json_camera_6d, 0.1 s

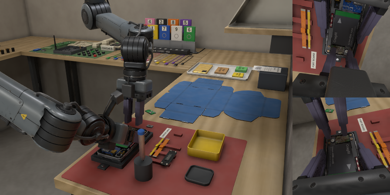R -55 108 797, 38 22 90, 90 15 -42, 76. L -38 66 828, -4 97 25, -89 -15 42, 26. Base. Camera 426, -2 -93 -37
{"right": {"position": [-0.055, 0.108, 0.797], "rotation": [0.224, -0.964, 0.145, 0.896, 0.145, -0.420], "gripper": 0.076}, "left": {"position": [-0.038, 0.066, 0.828], "rotation": [-0.446, 0.211, -0.870, -0.894, -0.146, 0.423], "gripper": 0.026}, "base": [0.000, 0.000, 0.000]}

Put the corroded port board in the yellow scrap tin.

{"right": {"position": [-0.055, 0.119, 0.802], "rotation": [0.242, -0.956, 0.166, 0.894, 0.153, -0.420], "gripper": 0.066}, "left": {"position": [-0.038, 0.073, 0.831], "rotation": [-0.446, 0.211, -0.870, -0.894, -0.146, 0.423], "gripper": 0.020}, "base": [0.000, 0.000, 0.000]}
